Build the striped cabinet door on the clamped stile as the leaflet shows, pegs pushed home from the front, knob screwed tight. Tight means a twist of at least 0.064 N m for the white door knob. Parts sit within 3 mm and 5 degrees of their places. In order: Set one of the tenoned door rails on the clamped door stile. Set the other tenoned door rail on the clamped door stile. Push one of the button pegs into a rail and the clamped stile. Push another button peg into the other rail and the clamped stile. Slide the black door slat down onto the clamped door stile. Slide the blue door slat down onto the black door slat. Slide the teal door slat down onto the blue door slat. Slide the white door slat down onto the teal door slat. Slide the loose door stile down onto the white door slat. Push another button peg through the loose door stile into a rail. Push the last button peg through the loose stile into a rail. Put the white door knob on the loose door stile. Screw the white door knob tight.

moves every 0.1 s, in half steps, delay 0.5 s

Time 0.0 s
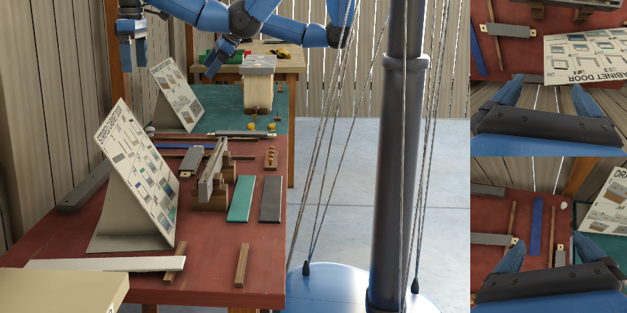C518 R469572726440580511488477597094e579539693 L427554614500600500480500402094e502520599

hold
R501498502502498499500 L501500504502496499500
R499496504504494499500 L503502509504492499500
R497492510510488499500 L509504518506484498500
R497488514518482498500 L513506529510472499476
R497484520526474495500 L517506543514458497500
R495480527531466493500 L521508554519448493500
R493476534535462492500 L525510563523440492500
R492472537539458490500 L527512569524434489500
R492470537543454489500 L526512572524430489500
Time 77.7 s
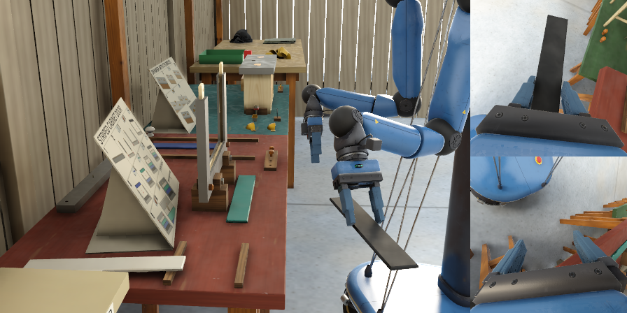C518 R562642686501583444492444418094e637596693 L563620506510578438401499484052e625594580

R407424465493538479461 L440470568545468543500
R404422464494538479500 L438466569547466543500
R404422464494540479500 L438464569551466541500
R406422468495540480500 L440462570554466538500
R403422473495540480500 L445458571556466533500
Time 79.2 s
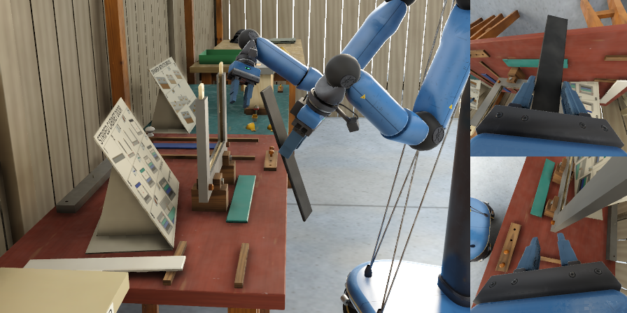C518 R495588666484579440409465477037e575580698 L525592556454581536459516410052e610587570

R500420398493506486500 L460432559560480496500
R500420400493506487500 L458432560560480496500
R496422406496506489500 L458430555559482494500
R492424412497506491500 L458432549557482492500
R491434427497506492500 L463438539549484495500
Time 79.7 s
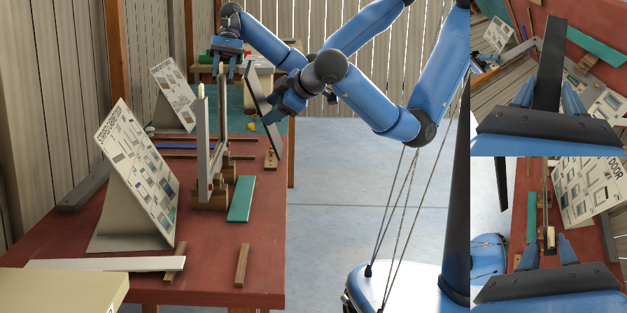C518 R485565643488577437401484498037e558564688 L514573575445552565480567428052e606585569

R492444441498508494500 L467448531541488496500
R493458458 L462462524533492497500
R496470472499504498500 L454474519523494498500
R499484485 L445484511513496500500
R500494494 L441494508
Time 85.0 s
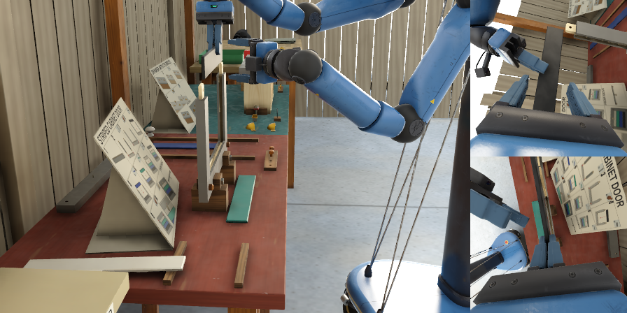C518 R482543606497594466400500510007e547525658 L495545593429501571500600499076e602585575

L528500496
L515500499
L506500500
hold
hold
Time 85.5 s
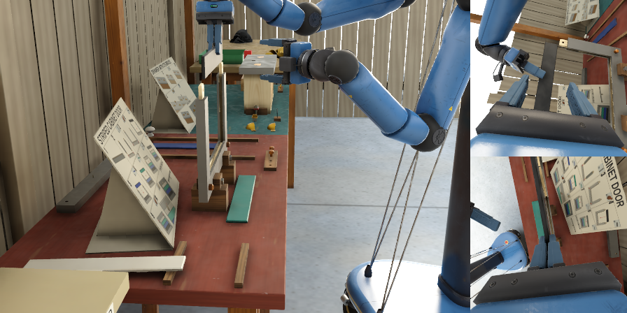C518 R482543606497594466400500510007e547525658 L515545590429501570500600499076e616591577

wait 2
R498502501
R496504499502498499500
R496512499
R498518501502500499500
R500524500504500501500
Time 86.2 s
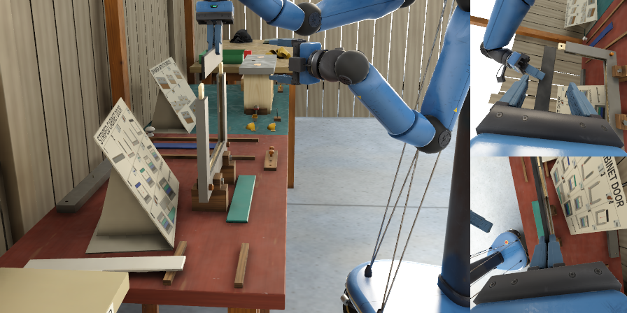C518 R482543606497594466400500510007e547525658 L519545590429501571500600499076e618592577

R500526500
R500526500
R500522500
R499516498502500499500
R501512497
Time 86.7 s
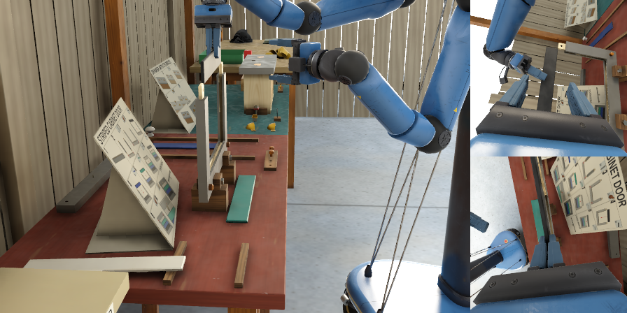C518 R481546606498594467400500509007e547524658 L519545590429501571500600499076e618592577

R501510497
R502510499
R502508499498500501500
R501510502
R501512502496500499500
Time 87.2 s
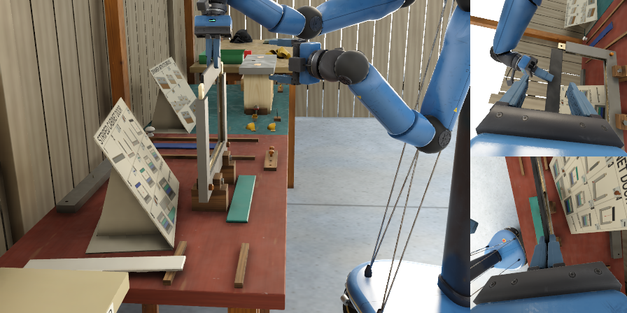C518 R480553606498595469400500509007e548527657 L519545590429501571500600499076e618592577

R501514502494500500500
R501524504
R501534502498500501500
R500546500
R500560500
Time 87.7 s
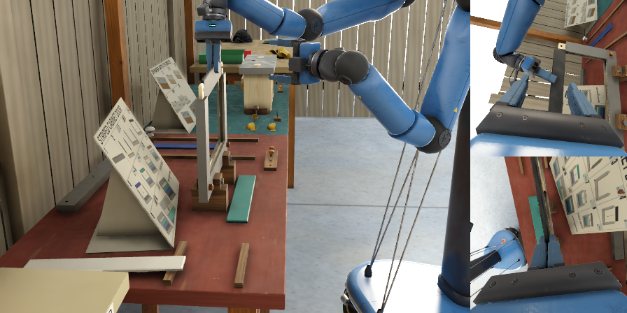C518 R481556606497595469400500509007e549529657 L519545590429501571500600499076e618592577

R500568500
R501572502
R501572502
R500572500
R502572499
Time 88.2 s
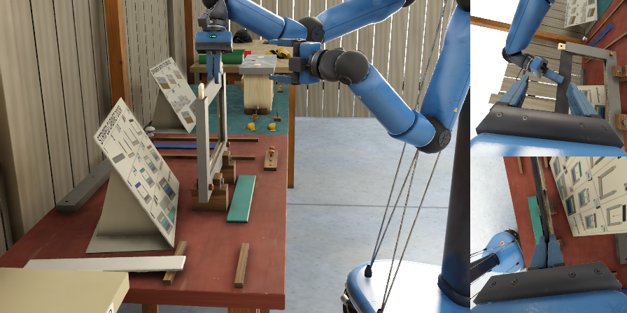C518 R481564606497594466400500509007e550536659 L519545590429501571500600499076e618592577

R502572499
R500566500
R500554500
R501542502
R501530502
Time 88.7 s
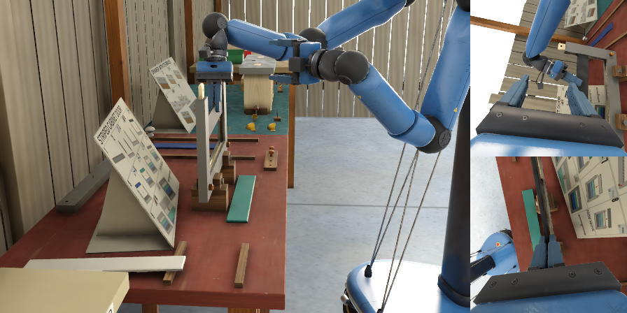C518 R481584606497594466400500509007e553543661 L519545590429501571500600499076e618592577

R500522500
R500516500
R500512500
R500508500
R500504500
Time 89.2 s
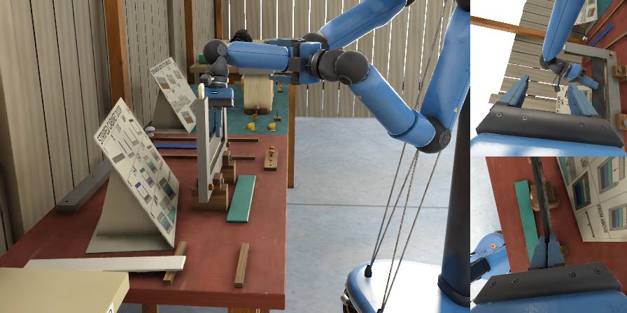C518 R481601606497594466400500509007e554546661 L519545590429501571500600499076e618592577

hold
hold
R500504500500500500527
hold
hold
